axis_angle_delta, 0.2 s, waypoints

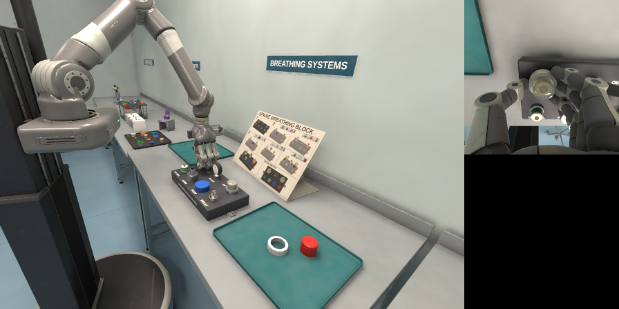R 483 83 76, 1 -3 -100, 32 -95 3, 52, tips 0 -36 176, 30 26 176, 0 39 178, -30 26 176. Base. Camera 355 -786 487, 26 88 -39, 96 -27 4

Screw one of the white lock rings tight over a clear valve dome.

position: 0.1 -0.2 -0.1; rotation: -0.01 0.00 -1.00 52.7; gripper: 3.8; thumb: 0.0 1.3 -0.3; index: 0.0 -0.1 0.0; middle: 0.0 -1.3 -0.2; ring: 0.0 0.0 0.0
base: 0.0 0.0 0.0
